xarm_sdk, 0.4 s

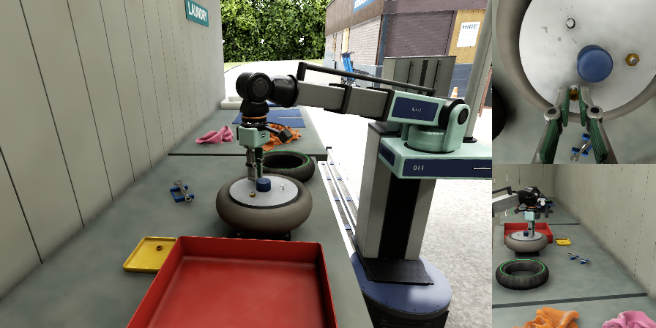R 439 -616 132, 0 0 -100, 87 -49 0, 12. Base. Camera 1134 -547 429, -93 -13 -36, -12 99 -3
arm.set_servo_cartesian([439.0, -616.4, 132.4, 179.9, 0.2, 60.5])
arm.set_gripper_position(107)
base.move(0.0, 0.0, 0.0)

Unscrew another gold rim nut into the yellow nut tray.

arm.set_servo_cartesian([454.9, -633.7, 167.8, 180.1, 0.1, 51.8])
arm.set_gripper_position(2)
base.move(-0.1, 0.0, 0.0)
